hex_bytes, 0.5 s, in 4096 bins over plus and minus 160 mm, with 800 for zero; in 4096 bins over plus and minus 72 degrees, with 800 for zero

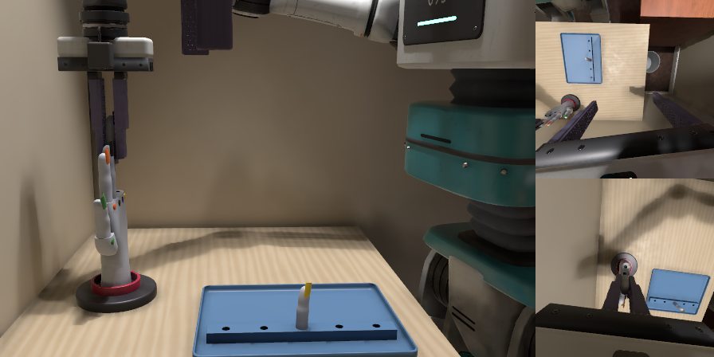R -236 120 809, 0 100 1, 100 0 4, 17. L -53 -26 450, 0 100 0, 22 0 -97, 128. Base. Camera 351, 0 20 98, 100 -1 0

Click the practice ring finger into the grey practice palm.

7F27FB86D800800800FF1800800800800800800000800800800
